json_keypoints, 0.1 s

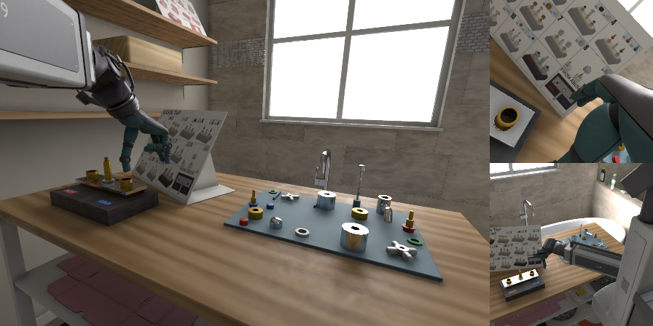R 529 357 138, 0 1 -100, 100 3 0, 93, tips 15 -7 122, 23 102 120, 6 102 123, -9 31 78, -18 32 70. Base. Camera 172 -153 273, 83 52 -22, 54 -84 3
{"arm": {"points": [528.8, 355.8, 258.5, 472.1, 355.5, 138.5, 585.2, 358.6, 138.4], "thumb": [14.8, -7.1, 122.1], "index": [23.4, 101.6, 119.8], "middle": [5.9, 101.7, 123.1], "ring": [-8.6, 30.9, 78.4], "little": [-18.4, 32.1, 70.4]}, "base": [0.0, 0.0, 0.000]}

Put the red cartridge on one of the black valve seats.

{"arm": {"points": [556.7, 311.6, 258.4, 509.4, 311.9, 138.4, 604.2, 313.8, 138.5], "thumb": [14.8, 4.1, 122.0], "index": [23.4, 93.0, 122.3], "middle": [5.9, 90.7, 123.1], "ring": [-8.6, 30.8, 78.0], "little": [-18.1, 32.3, 70.9]}, "base": [-0.1, -0.1, 0.001]}
